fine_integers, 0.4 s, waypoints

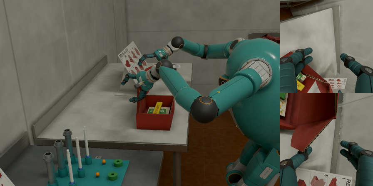R 583 -186 1021, 76 34 -56, 54 16 83, 68, tips 0 -44 146, 12 42 147, -12 42 146. L 596 183 1027, 75 -33 -57, 53 -21 82, 68, tips 0 43 145, 12 -41 147, -12 -42 147. Base. Camera 261 1567 1548, 19 -92 -35, -98 -18 -5
58295,-18615,102080,13854,19780,10992,6842,0,-4369,14551,1152,4168,14661,-1151,4198,14641,59561,18292,102701,18705,12466,6311,6754,0,4285,14538,1152,-4145,14675,-1151,-4212,14674,0,0,0

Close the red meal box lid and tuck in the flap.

56465,-17312,101714,14492,19127,10907,6849,0,-4341,14550,1151,4203,14663,-1152,4249,14709,56746,17090,102092,17769,13687,6682,6779,0,4272,14537,1151,-4181,14677,-1152,-4246,14674,11,3,0
